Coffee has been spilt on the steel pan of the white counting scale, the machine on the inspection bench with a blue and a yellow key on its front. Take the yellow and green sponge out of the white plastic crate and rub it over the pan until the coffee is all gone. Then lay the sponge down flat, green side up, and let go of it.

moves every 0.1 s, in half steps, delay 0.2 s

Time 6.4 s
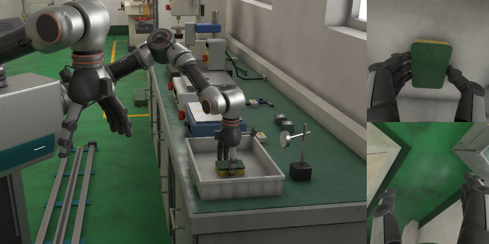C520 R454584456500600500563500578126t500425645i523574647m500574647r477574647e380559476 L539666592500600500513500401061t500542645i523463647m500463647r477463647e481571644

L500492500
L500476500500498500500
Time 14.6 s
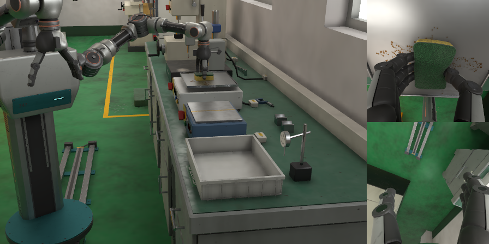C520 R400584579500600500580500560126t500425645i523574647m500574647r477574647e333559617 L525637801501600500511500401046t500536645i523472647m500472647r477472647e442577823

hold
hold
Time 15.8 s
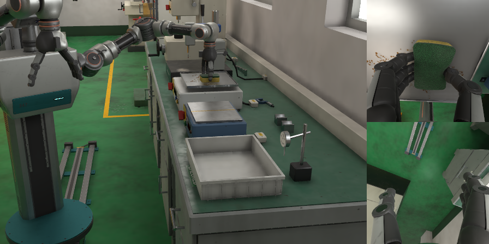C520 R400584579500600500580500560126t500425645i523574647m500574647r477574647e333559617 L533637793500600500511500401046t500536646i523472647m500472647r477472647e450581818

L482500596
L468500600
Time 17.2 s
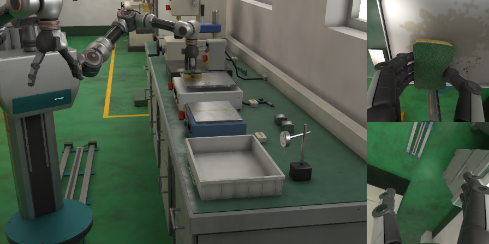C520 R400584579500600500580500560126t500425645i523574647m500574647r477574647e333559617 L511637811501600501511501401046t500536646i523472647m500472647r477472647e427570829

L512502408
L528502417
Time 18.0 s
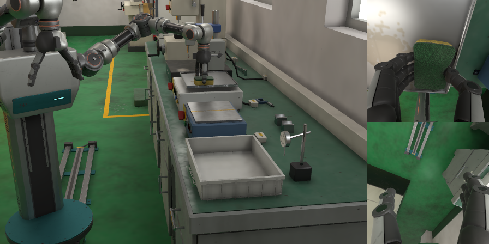C520 R400584579500600500580500560126t500425645i523574647m500574647r477574647e333559617 L527637779500600500511500401046t500536646i523472647m500472647r477471647e447575818

L528468484
L525460466
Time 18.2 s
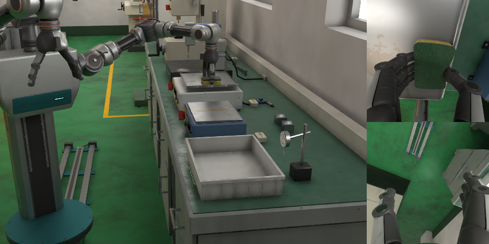C520 R400584579500600500580500560126t500425645i523574647m500574647r477574647e333559617 L533637777500600500511500401046t500536646i523472647m500472647r477471647e455581813

L532466447
L538482441
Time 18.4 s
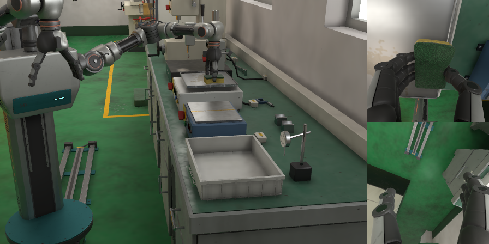C520 R400584579500600500580500560126t500425645i523574647m500574647r477574647e333559617 L537632775500600500511500401046t500536646i523472647m500472647r477471647e458583810

L540490440
L531492446
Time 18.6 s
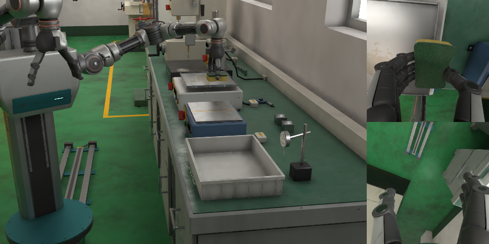C520 R400584579500600500580500560126t500425645i523574647m500574647r477574647e333559617 L541629768500600500511500401046t500536646i523472647m500472647r477471647e463585805

L522494458
L512498478
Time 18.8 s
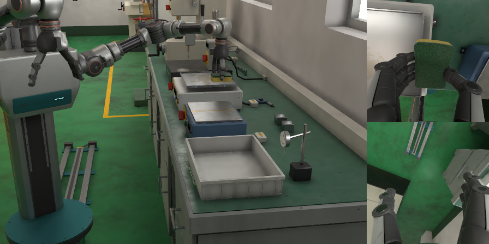C520 R400584579500600500580500560126t500425645i523574647m500574647r477574647e333559617 L545628762500600500511500401046t500536646i523472647m500472647r477471647e466581797

hold
hold
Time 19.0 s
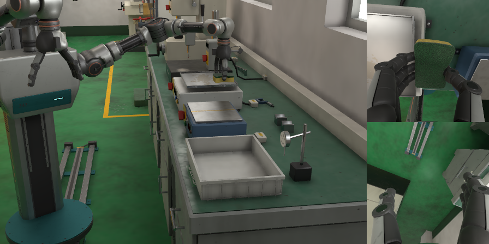C520 R400584579500600500580500560126t500425645i523574647m500574647r477574647e333559617 L547627758500600501511501401046t500536646i523472647m500472647r477471647e468578791

hold
L510500483
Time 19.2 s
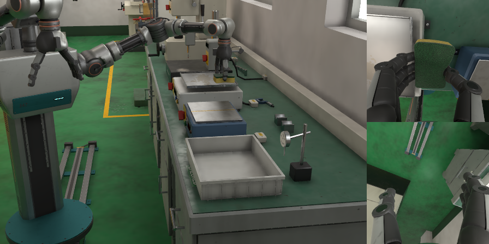C520 R400584579500600500580500560126t500425645i523574647m500574647r477574647e333559617 L547628758500600500511500401046t500536646i523472647m500472647r477471647e468578790

L523504462
L536514446
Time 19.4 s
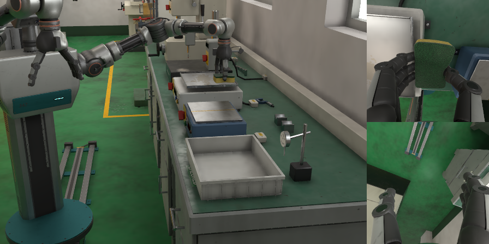C520 R400584579500600500580500560126t500425645i523574647m500574647r477574647e333559617 L548628757500600500511500401046t500536646i523472647m500472647r477471647e468578790

L539526438500498500500
L534548442
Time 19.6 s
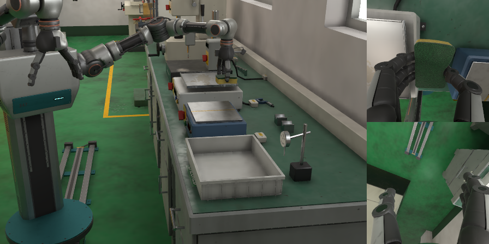C520 R400584579500600500580500560126t500425645i523574647m500574647r477574647e333559617 L551628752500600500511500401046t500536646i523472647m500472647r477471647e470576785

L529566455
L520580474
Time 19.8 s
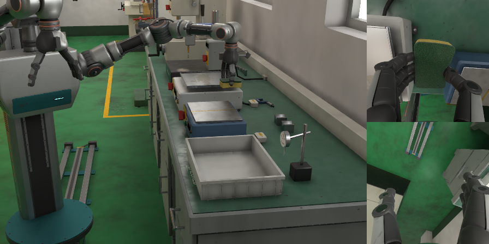C520 R400584579500600500580500560126t500425645i523574647m500574647r477574647e333559617 L555632745500600500512500401046t500536646i523472647m500472647r477471647e473576774

L509588490
L501588497
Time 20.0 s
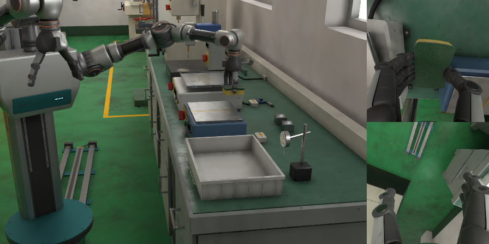C520 R400584579500600500580500560126t500425645i523574647m500574647r477574647e333559617 L558640741500600500512500401046t500536646i523472647m500472647r477471647e476580767

L500584500
L500572500
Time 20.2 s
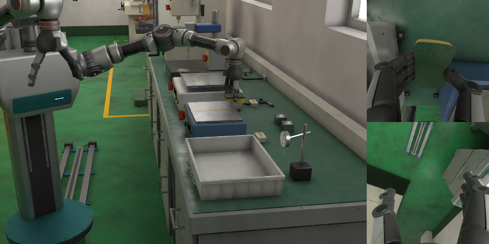C520 R400584579500600500580500560126t500425645i523574647m500574647r477574647e333559617 L559650740500600500512500401046t500536646i523472647m500472647r477471647e477583766

L500556500
L500538500
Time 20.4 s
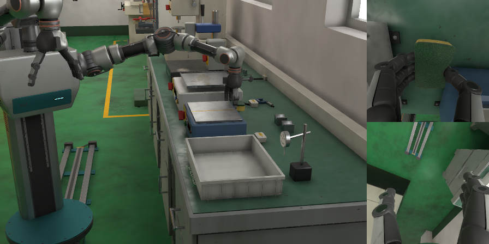C520 R400584579500600500580500560126t500425645i523574647m500574647r477574647e333559617 L559659740500600500512500401046t500536646i523472647m500472647r477471647e478587767

L501522502t500495499m500502499r500502499
L500512500t500500499i500497500m500497500r500497500
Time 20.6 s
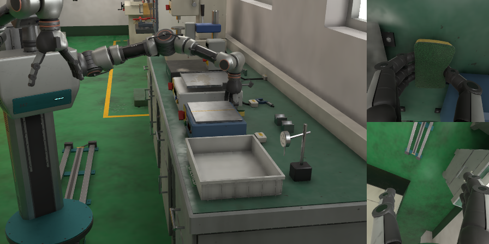C520 R400584579500600500580500560126t500425645i523574647m500574647r477574647e333559617 L558665740500600500512500401046t500536646i523472647m500472647r477471647e479589767

Lt500508500i500487500m500488500r500488500
Lt500513500i500482500m500482500r500483500
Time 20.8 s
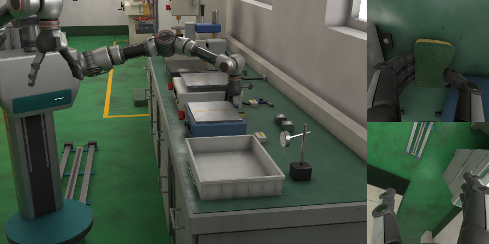C520 R400584579500600500580500560126t500425645i523574647m500574647r477574647e333559617 L559667740500600500512500401047t500536646i523472647m500471647r477471647e479590767

Lt500512499i500483499m500483499r500484499
Lt500509499m500489499
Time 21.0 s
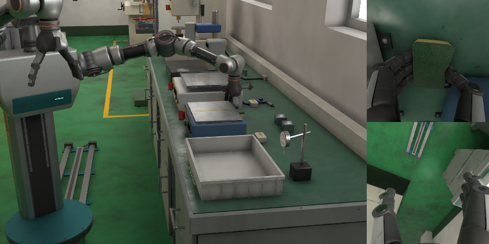C520 R400584579500600500580500560126t500425645i523574647m500574647r477574647e333559617 L559667740500600500512500401058t500540645i523465648m500465647r477464647e479591767

Lt500504499i500495499m500496499r500495499
L500498500t500502500m500498500r500498500
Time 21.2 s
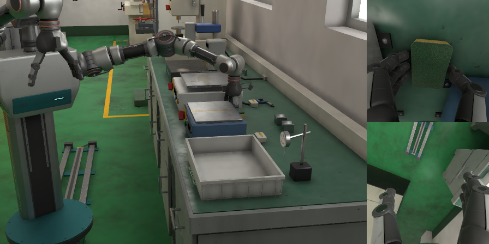C520 R400584579500600500580500560126t500425645i523574647m500574647r477574647e333559617 L559667740500600500512500401076t500547645i523454647m500454647r477454647e479591767

L500484500t500504500i500496500m500496500r500496500
L500464500
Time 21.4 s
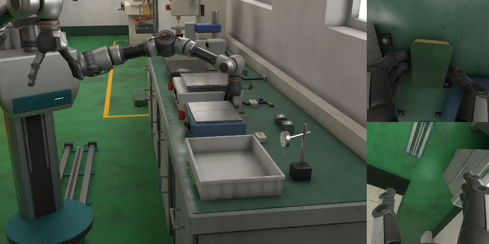C520 R400584579500600500580500560126t500425645i523574647m500574647r477574647e333559617 L559667740500600500512500401080t500550645i523452647m500452647r477452646e479591767

L498442501
L498424501
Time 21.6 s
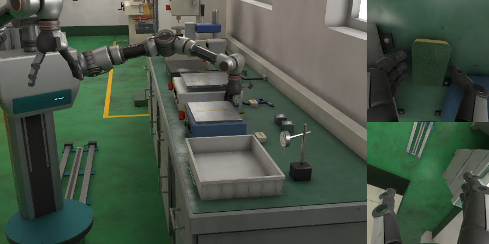C520 R400584579500600500580500560126t500425645i523574647m500574647r477574647e333559617 L559665740500600500512500401084t500551645i523450647m500450647r477450646e479590767

L498414501
L493410499
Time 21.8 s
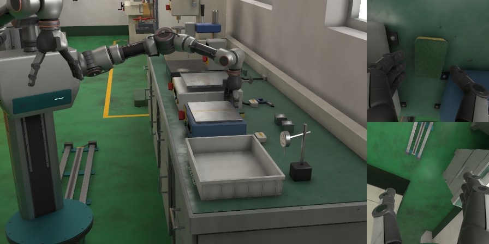C520 R400584579500600500580500560126t500425645i523574647m500574647r477574647e333559617 L558658740500600500512500401087t500553645i523448647m500448647r477448646e478588768

L479412496
L463418494
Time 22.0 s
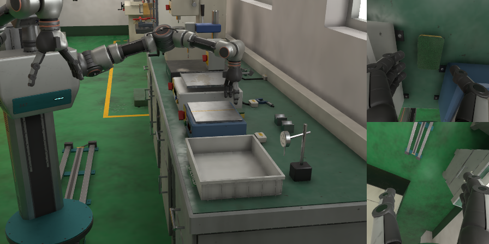C520 R400584579500600500580500560126t500425645i523574647m500574647r477574647e333559617 L558648740501600500512500401087t500553645i523448647m500448647r477448646e477584768

L443432493
L428448493e467464566
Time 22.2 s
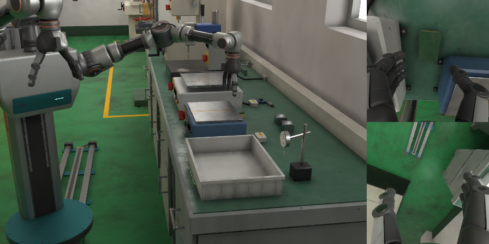C520 R400584579500600500580500560126t500425645i523574647m500574647r477574647e333559617 L555638740501600500512500401088t500553645i523448647m500448647r477448646e475580770

L418462491e468474568
L417474489
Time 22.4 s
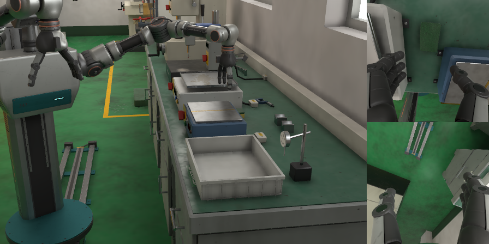C520 R400584579500600500580500560126t500425645i523574647m500574647r477574647e333559617 L548631739501600500512500401088t500553645i523448647m500448647r477448646e472575776

L432482492
L452490494
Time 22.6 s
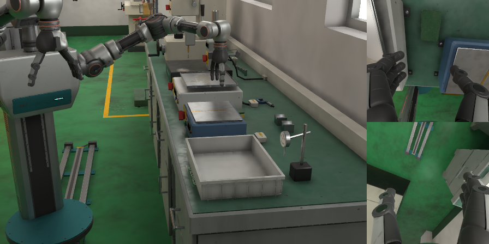C520 R400584579500600500580500560126t500425645i523574647m500574647r477574647e333560617 L541628738501600500512500401088t500553645i523448647m500448647r477448646e468572784

L474496496
hold
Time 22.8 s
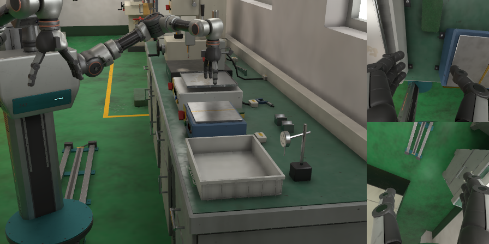C520 R400584579500600500580500560126t500425645i523574647m500574647r477574647e333560617 L532625737501600500512500401088t500553645i523448647m500448647r477448646e465572790

hold
hold
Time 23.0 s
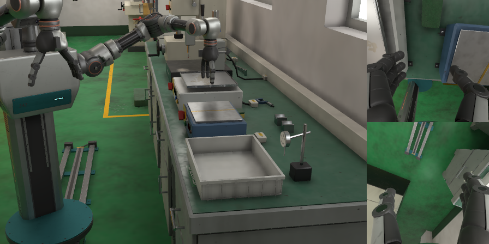C520 R400584579500600500580500560126t500425645i523574647m500574647r477574647e333560617 L530625737501600500512500401088t500553645i523448647m500448647r477448646e464572792

hold
hold
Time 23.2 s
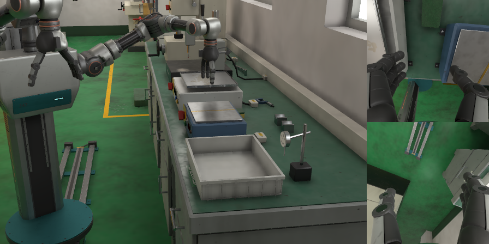C520 R400584579500600500580500560126t500425645i523574647m500574647r477574647e333560617 L530625736500600500512500401088t500553645i523448647m500448647r477448646e465572792

hold
hold
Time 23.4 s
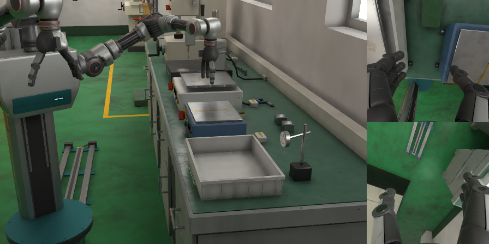C520 R400584579500600500580500560126t500425645i523574647m500574647r477574647e333560617 L530625737500600500512500401088t500553645i523448647m500448647r477448646e465572792

hold
hold
